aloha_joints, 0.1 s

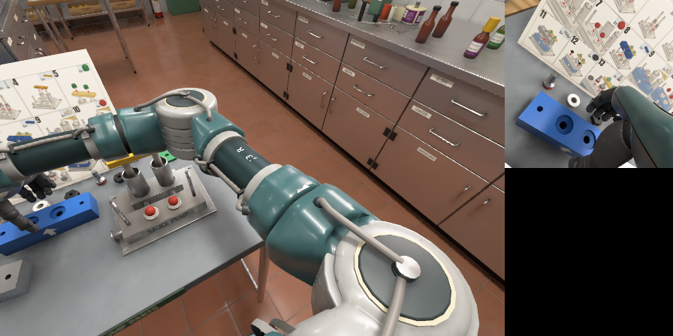R joints 86 12 -85 85 49 -92 87, 612 74 926, -2 2 -100, 96 -27 -2, 70, tips 15 4 125, 21 89 125, 3 89 125, -12 90 122, -28 91 109. Torso joints 629. Base. Head -47 49. Camera 108 -58 1348, 45 -48 -75, -73 -69 0
[1.495, 0.203, -1.483, 1.486, 0.864, -1.606, 1.523, 0.73, 0.015, 0.004, 0.125, 0.021, 0.089, 0.125, 0.003, 0.089, 0.125, -0.012, 0.090, 0.122, -0.028, 0.091, 0.109, 0.629, 0.000, 0.000, 0.000, -0.815, 0.847]

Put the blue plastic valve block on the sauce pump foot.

[1.493, 0.198, -1.484, 1.478, 0.858, -1.602, 1.525, 0.73, 0.015, 0.005, 0.124, 0.021, 0.089, 0.125, 0.004, 0.089, 0.125, -0.012, 0.089, 0.122, -0.028, 0.091, 0.109, 0.629, 0.000, 0.000, 0.000, -0.815, 0.847]
